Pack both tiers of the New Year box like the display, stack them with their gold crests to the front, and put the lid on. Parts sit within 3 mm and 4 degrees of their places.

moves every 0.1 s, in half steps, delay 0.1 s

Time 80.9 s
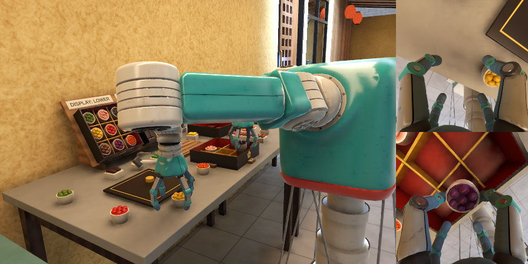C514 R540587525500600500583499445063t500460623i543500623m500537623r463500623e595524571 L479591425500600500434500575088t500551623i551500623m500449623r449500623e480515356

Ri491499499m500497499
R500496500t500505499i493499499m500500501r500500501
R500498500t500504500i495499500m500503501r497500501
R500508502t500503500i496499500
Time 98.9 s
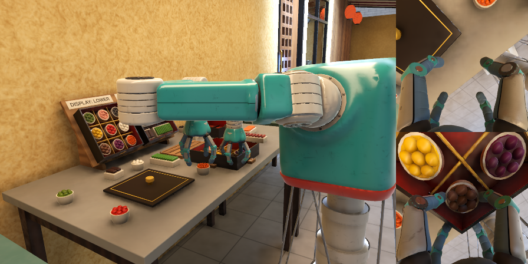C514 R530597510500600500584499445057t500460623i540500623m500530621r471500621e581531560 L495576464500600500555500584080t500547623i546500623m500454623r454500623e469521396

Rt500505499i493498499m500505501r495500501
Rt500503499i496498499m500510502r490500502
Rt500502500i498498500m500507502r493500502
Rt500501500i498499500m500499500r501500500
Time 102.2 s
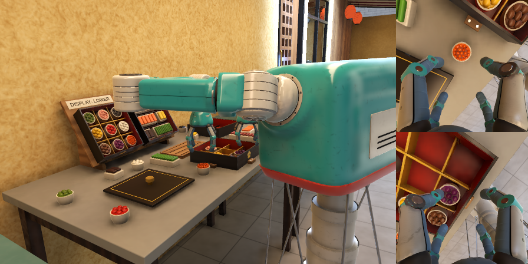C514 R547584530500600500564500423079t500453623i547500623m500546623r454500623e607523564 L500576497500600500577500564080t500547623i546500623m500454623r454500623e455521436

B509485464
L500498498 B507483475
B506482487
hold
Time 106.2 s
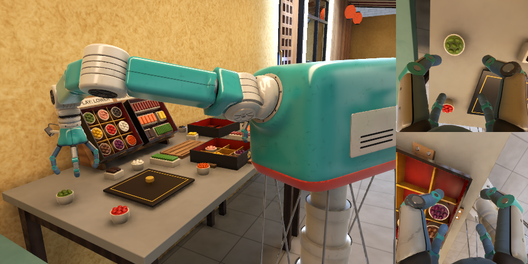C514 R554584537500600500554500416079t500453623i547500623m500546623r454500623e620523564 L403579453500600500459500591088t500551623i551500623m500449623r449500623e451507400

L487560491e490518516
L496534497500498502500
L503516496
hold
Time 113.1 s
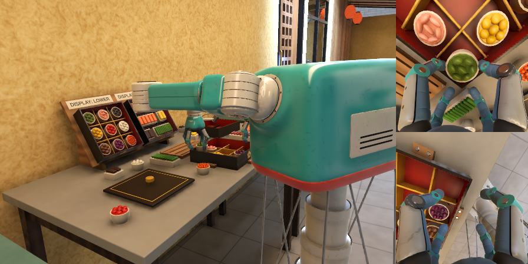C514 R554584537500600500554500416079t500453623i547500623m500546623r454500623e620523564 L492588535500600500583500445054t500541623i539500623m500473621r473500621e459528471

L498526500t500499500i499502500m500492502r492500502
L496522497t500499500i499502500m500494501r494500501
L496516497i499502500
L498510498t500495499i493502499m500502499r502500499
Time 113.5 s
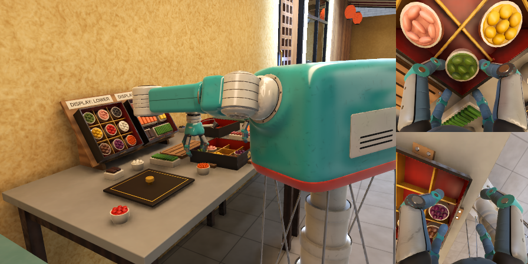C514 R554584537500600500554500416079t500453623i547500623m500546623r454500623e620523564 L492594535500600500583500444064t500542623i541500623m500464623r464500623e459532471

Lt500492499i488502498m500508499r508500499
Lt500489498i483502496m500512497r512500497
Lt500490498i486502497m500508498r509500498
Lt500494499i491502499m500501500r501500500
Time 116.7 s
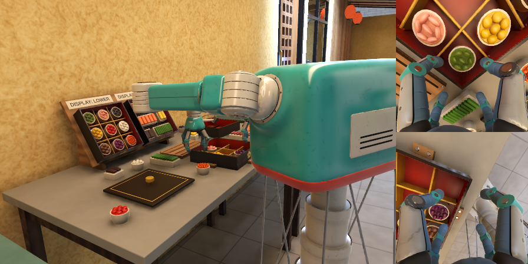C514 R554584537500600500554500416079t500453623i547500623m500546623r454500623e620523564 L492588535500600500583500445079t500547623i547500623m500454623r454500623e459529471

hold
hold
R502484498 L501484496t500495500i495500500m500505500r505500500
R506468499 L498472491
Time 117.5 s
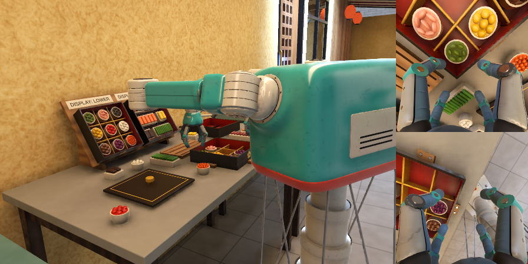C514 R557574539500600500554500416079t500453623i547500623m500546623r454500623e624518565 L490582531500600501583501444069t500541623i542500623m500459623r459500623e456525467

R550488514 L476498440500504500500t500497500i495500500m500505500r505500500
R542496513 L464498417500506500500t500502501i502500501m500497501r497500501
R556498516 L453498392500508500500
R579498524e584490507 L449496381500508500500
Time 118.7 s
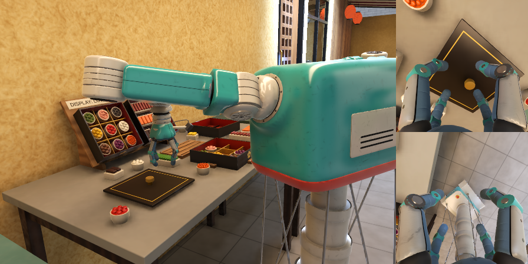C514 R610573555500600500554500416079t500453623i547500623m500546623r454500623e682513559 L467582478500600501575501434063t500538624i538500623m500462623r461500623e448510410

R504514499 L459498404500506500500
L450496386500506500500
L447496379500508500500
L447498379500508502500e574442427
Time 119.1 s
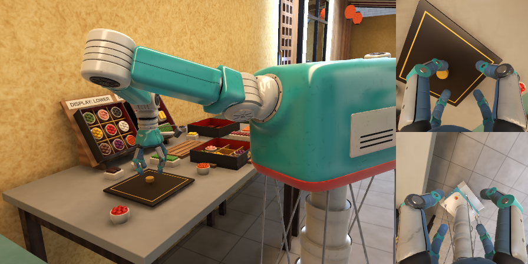C514 R612577556500600499554499416079t500453623i547500623m500546623r454500623e683515558 L458582458500600501572500431063t500538624i538500623m500462623r461500623e458498392

L447498381500508502500e569456441
L451500390500508500500
L463518413498506500500
L475536442498504500500
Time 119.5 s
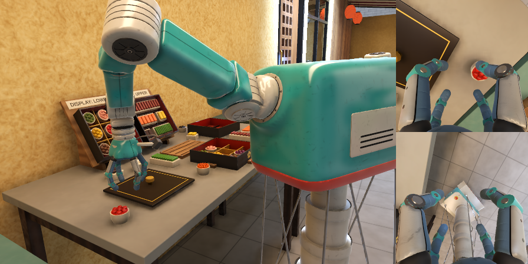C514 R612577556500600499554500416079t500453623i547500623m500546623r454500623e683515559 L446582433500600501568501427063t500538624i538500623m500462623r461500623e473487378

L486538469
L494530489500502502500
L501516496
hold
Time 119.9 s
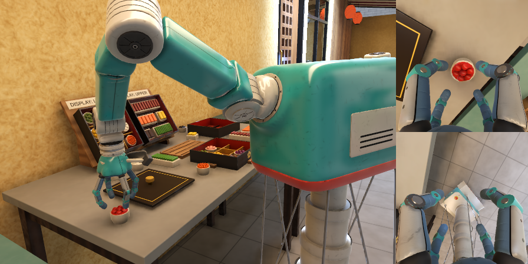C514 R612577556500600499554499416079t500453623i547500623m500546623r454500623e683515559 L443590424500600500567500425063t500538624i538500623m500462623r461500623e472488379

hold
hold
hold
L500504500
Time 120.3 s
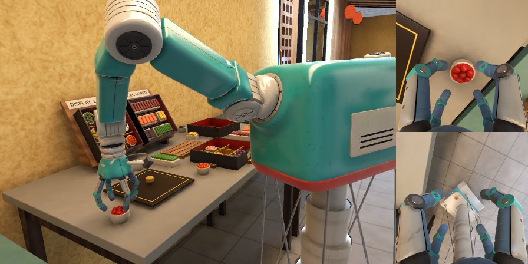C514 R612577556500600499554500416079t500453623i547500623m500546623r454500623e683515559 L443591424500600500566500425063t500538624i538500623m500462623r461500623e472488379

L500512498500500498500
L500522498
L500528498
L500524498
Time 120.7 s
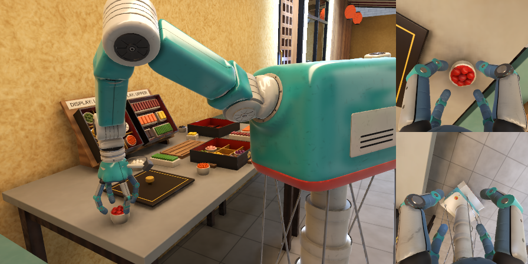C514 R612577556500600500554500416079t500453623i547500623m500546623r454500623e683515559 L443594424501600500566500425063t500538624i538500623m500462623r461500623e470489380

L500514498
L502506500
hold
hold
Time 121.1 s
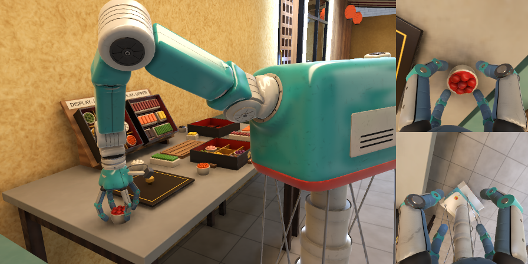C514 R612577556500600499554500416079t500453623i547500623m500546623r454500623e683515559 L443598424500600500566500425063t500538624i538500623m500462623r461500623e468491382

hold
Lt500494500i495500500m500506500r505500500
hold
Lt500494500i495500500r505500500
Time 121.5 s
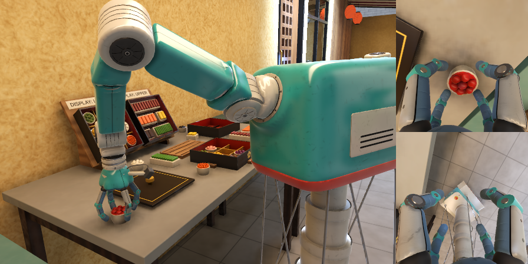C514 R612577556500600499554500416079t500453623i547500623m500546623r454500623e683515559 L443598424500600500566500425062t500538624i538500623m500462623r462500623e468491382

Lt500494500i495500500m500506500r506500500
Lt500498499i498500499m500502499r502500499
Lt500492498i488500497m500512497r512500497
Lt500487496i482500494m500518494r518500494
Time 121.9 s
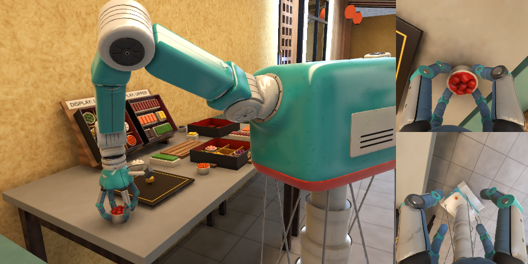C514 R612577556500600499554500416079t500453623i547500623m500546623r454500623e683515559 L443598424500600500566500425048t500530623i532500623m500469623r468500623e468491382

Lt500484494i479500492m500522491r522500492
L500492498t500486495i482500494m500520493r519500493
L500484498t500489496i486500495m500517494r516500495
L502470502t500490497i488500497m500514496r513500496
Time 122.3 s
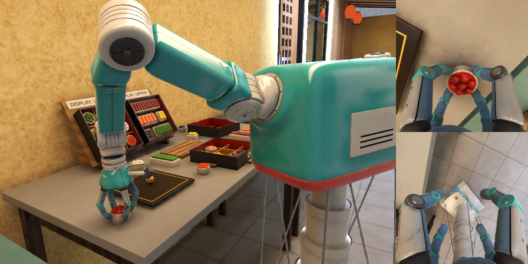C514 R612577556500600499554500416079t500453623i547500623m500546623r454500623e683515559 L443597424501600500566500425044t500528623i528500622m500471623r471500622e468490382

L503454507t500492497i490500497m500512496r511500496
L510440518500496500500i491500498m500511497r510500497
L523432537500490500500t500493498i492500498m500510497r509500498
L531442549500488500500t500494498i493500498m500509497r508500498e510498492
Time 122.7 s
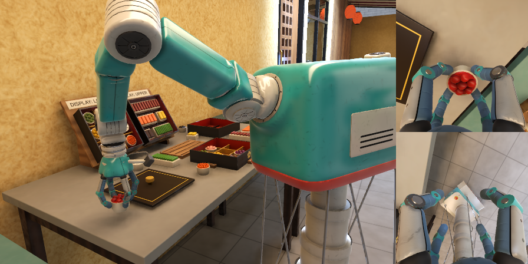C514 R612577556500600500554500416079t500453623i547500623m500546623r454500623e683515559 L444588426500600500567500426044t500529623i529500622m500471623r471500623e473487379

L534464554500486500500
L531484549500488500500
L525494538500490500500
L526498542500490500500
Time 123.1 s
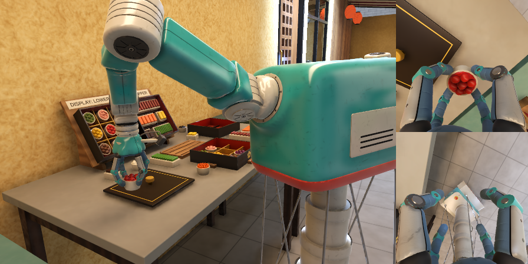C514 R612577556500600499554499416079t500453623i547500623m500546623r454500623e683515559 L451580437500600500574500433045t500529623i529500623m500471623r470500623e472488379

L535498558500486500500
L547498577500482500500
L559498592502478500500
L559498592502476500500
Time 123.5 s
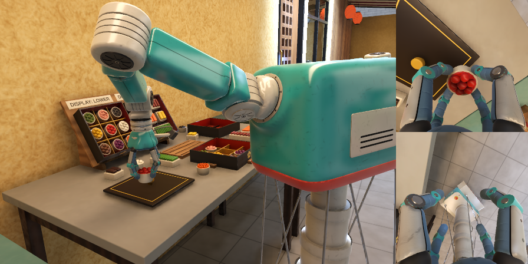C514 R612577556500600500554500416079t500453623i547500623m500546623r454500623e683515559 L459580450500600500581500441045t500529623i529500623m500471623r470500623e464493386

L554498583500478500500
L542498564500484498500
L528498543502488498500
L525498536502490500500
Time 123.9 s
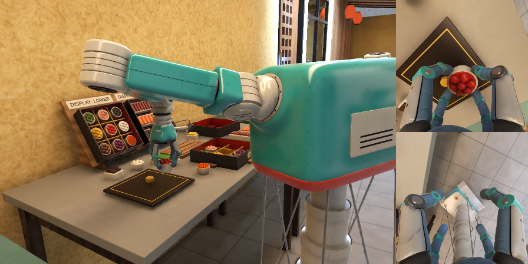C514 R612577556500600499554500416079t500453623i547500623m500546623r454500623e683515558 L470580468500600500589500454045t500529623i529500623m500471623r470500623e451505401

L532498543500488500500
L542498562500484500500e477538583
L555498581500480500500e479540610
L560496588500478500500e488542620
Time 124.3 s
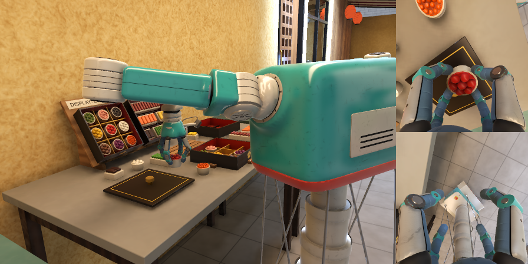C514 R612577556500600500554500416079t500453623i547500623m500546623r454500623e683515559 L478580479500600500593500463045t500529623i529500623m500471623r470500623e447512414

Re500494500 L558498583500478500500e497542616
L549498567502482500500
L535496546502486500500
L529498537500488500500
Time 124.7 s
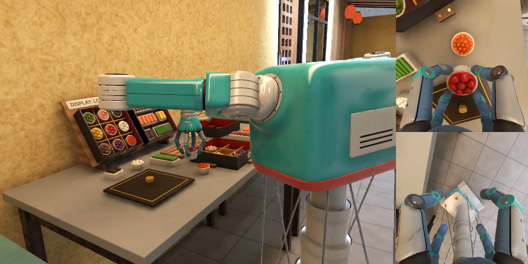C514 R612577556500600500554500416079t500453623i547500623m500546623r454500623e683514558 L490580497500600500597500478045t500529623i529500623m500471623r470500623e446521439

L528498541500490500500
L540498555500486498500
L554496572502480498500
L564496587502476500500
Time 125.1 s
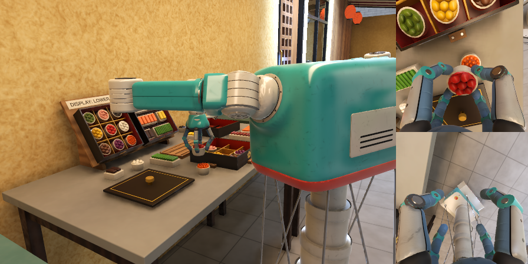C514 R612577556500600500554500416079t500453623i547500623m500546623r454500623e683514558 L497580507500600500599500487045t500529623i529500623m500471623r470500623e449524452

L570498594500476500500
L573498593500476500500
L569496590500474500500
L562504578502478500500
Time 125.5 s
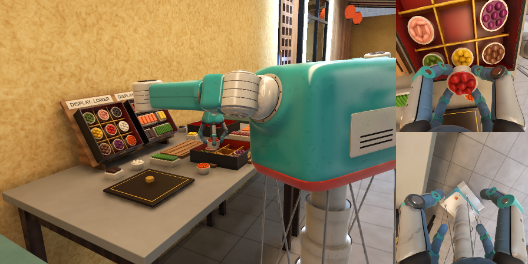C514 R612577556500600499554499416079t500453623i547500623m500546623r454500623e683514558 L512580527500600500600500506045t500529623i529500623m500471623r470500623e462527475

L547516559502484500500
L529522537502490500500
L515524517502494500500
L505520505
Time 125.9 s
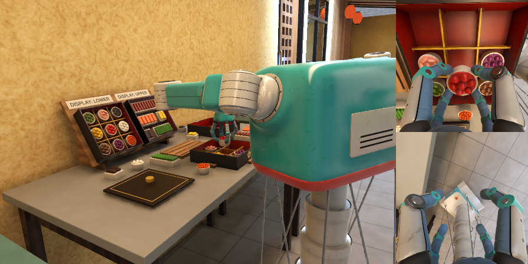C514 R612577556500600499554499416079t500453623i547500623m500546623r454500623e683514558 L523583541500600500598500519045t500529623i529500623m500471623r470500623e474530487

hold
hold
hold
L498508500
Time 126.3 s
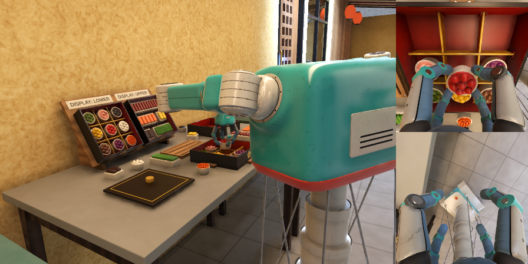C514 R612577556500600499554499416079t500453623i547500623m500546623r454500623e683514558 L524586542500600500598500520045t500529623i529500623m500471623r470500623e475531488

L498522500498500500500
L498530500i492501498m499509498r509501498
L500534500
L500530498
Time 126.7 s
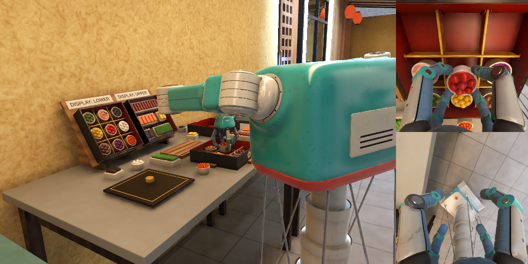C514 R612577556500600499554499416079t500453623i547500623m500546623r454500623e683514558 L523591542500600500598500520045t500529623i529500623m500471623r470500623e475534488

L502520498
L500508498i493501497m499508497r508501497
L500500498i494501498m499508498r507501498
Lt500495499i494501498m499507498r507501498
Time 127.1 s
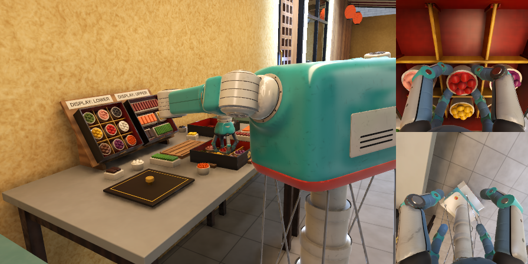C514 R612577556500600499554499416079t500453623i547500623m500546623r454500623e683514558 L523596542500600500598500520045t500529623i529500623m500471623r470500623e476536487

Lt500494498i493501498m499508498r508501498
Lt500495498i494501498m499507498r506501498
Lt500498499i498500499m500502499r502500499
Lt500501500i501500500m500499500r499500500
Lt500502500i502500500m500498500r498500500
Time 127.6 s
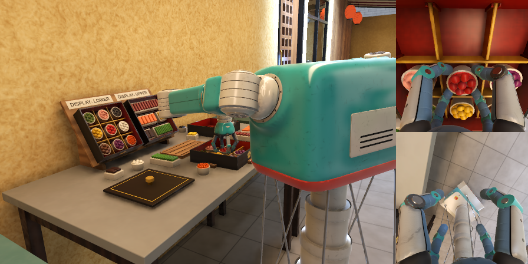C514 R612577556500600499554499416079t500453623i547500623m500546623r454500623e683514558 L523596542500600500598500520046t500529623i529500622m500470623r470500623e476537487

Lt500503500i503500500m500497500r497500500
Lt500503500i503500500m500497500r497500500
Lt500503500m500497500
Li502500500
Li502500501
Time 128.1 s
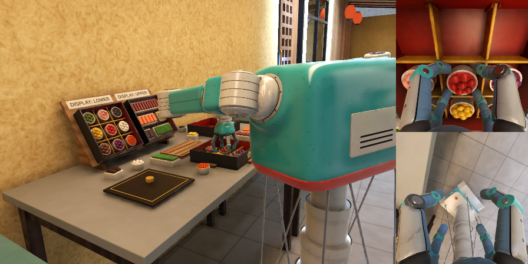C514 R612577556500600499554499416079t500453623i547500623m500546623r454500623e683514558 L523596542500600500598500520053t500533623i533500622m500467623r466500623e476536487

L500492498t500501500
L500484498
L500472498
L500464498
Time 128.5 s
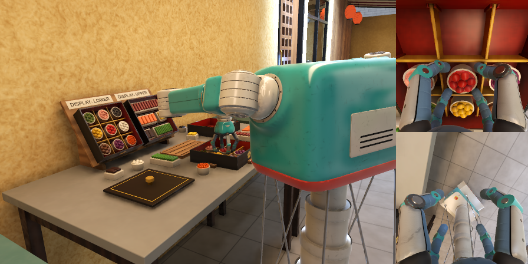C514 R612577556500600499554499416079t500453623i547500623m500546623r454500623e683514558 L523595542500600500598500520055t500535623i535500623m500466623r466500623e476536487

L502468500
L502478500
L500490498
hold
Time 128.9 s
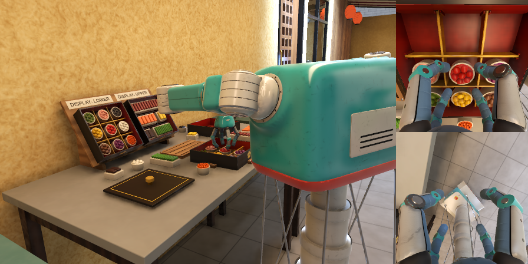C514 R612577556500600499554499416079t500453623i547500623m500546623r454500623e683514558 L523589542500600500598500520056t500535623i535500623m500466623r466500623e475533488

hold
hold
L498484498t500508500i509500500m500491500r491500500
L495472497500494500500t500517500i517500500m500483500r483500500
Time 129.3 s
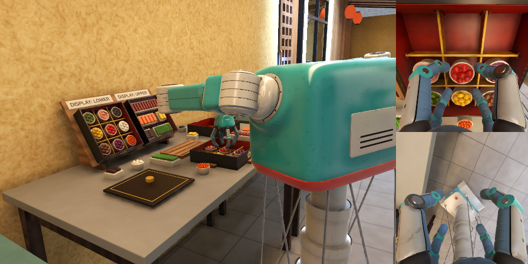C514 R612577556500600499554499416079t500453623i547500623m500546623r454500623e683514558 L523588542500600499598500520056t500535623i535500623m500465623r466500623e475532488

L481466494500478500500t500515500
L467468491500466500500
L463480490500464500500
L467492491500466500500
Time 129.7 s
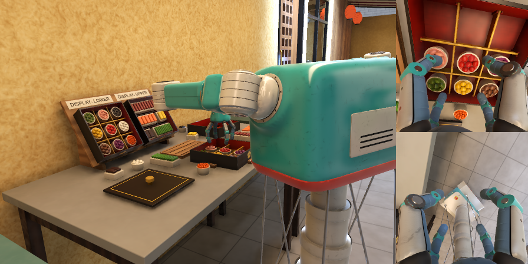C514 R612577556500600499554499416079t500453623i547500623m500546623r454500623e683514558 L518582541500600500593500538087t500550623i550500623m500450623r450500623e472529485

L459496490500458500500
L448496485500446500500
L440498484500438500500
L438498483500436500500
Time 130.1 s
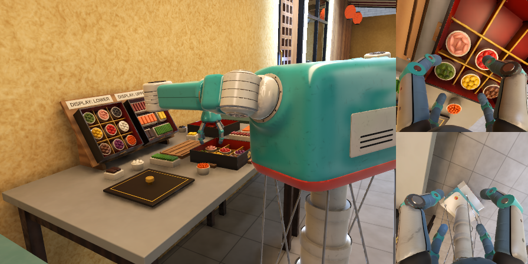C514 R612577556500600499554499416079t500453623i547500623m500546623r454500623e683514558 L508582538500600500573500568088t500551623i551500623m500449623r449500623e466529480

L440498484500438500500
L442498484500442500500
L453498488500452500500
L465498491500462500500
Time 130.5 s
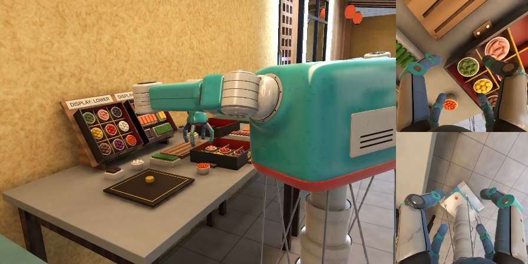C514 R612577556500600499554499416079t500453623i547500623m500546623r454500623e683514558 L494582535501600500535500594088t500551623i551500623m500449623r449500623e460529472

L461498490500458502500
L450496486500450502500
L442496484500442500500
L440498486500438500500
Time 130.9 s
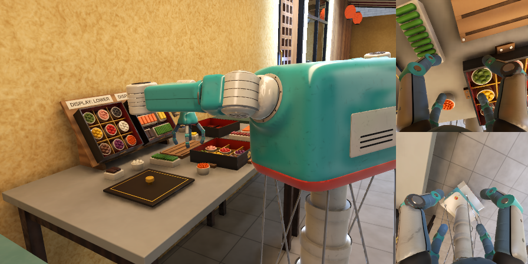C514 R612577556500600499554499416079t500453623i547500623m500546623r454500623e683514558 L484582533500600500500500600088t500551623i551500623m500449623r449500623e456528467

L444498486500442500500
L451496488500450500500
L458496487500458502500
L462498488500460502500
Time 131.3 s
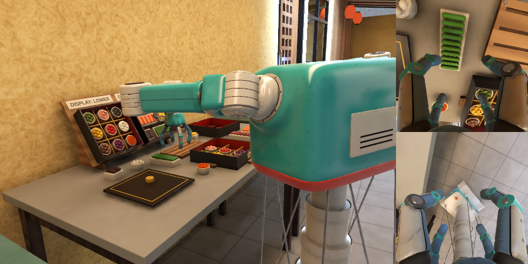C514 R612577556500600499554499416079t500453623i547500623m500546623r454500623e683514558 L472582530501600500459500591088t500551623i551500623m500449623r449500623e453528461

L453498488500452500500
L444498486500442500500
L438496485500436500500
L438496483500436500500
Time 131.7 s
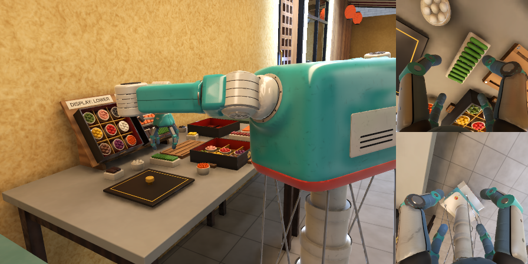C514 R612577556500600499554499416079t500453623i547500623m500546623r454500623e683514558 L461582528500600500427500568088t500551623i551500623m500449623r449500623e451528456

L436498483500436500500
L438500485500436500500
L444508486500442500500
L454520486498452500500
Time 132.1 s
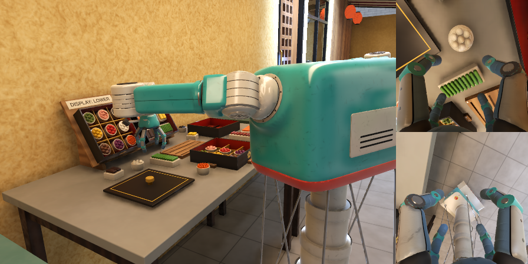C514 R612577556500600499554499416079t500453623i547500623m500546623r454500623e683514558 L447582525501600500403500525088t500551623i551500623m500449623r449500623e449527452

L471526490498470502500
L489524496500488502500
L498512500
hold
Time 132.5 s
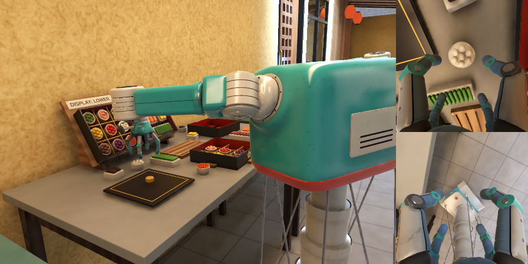C514 R612577556500600499554499416079t500453623i547500623m500546623r454500623e683514558 L441588523500600500400500506088t500551623i551500623m500449623r449500623e449530451

L500498498500500500500
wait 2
L500504498e500496500
L501514496
L501526496
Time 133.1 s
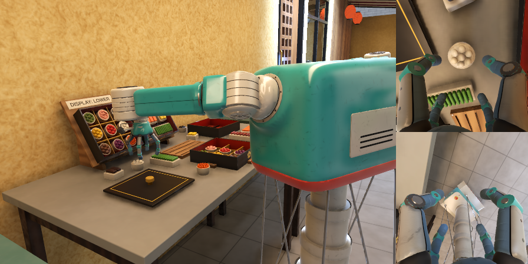C514 R612577556500600499554499416079t500453623i547500623m500546623r454500623e683514558 L441589523500600500400500506088t500551623i551500623m500449623r449500623e449530452

L503534496
L500528498
L500518500
L502508498
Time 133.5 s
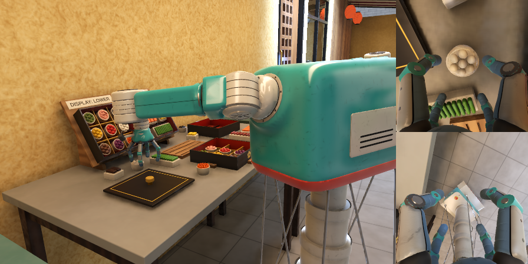C514 R612577556500600499554499416079t500453623i547500623m500546623r454500623e683514558 L441596523500600500400500506088t500551623i551500623m500449623r449500623e449532452

hold
hold
hold
Lt500490500i492500500m500508500r509500500
Lt500488500i488500500m500512500r512500500
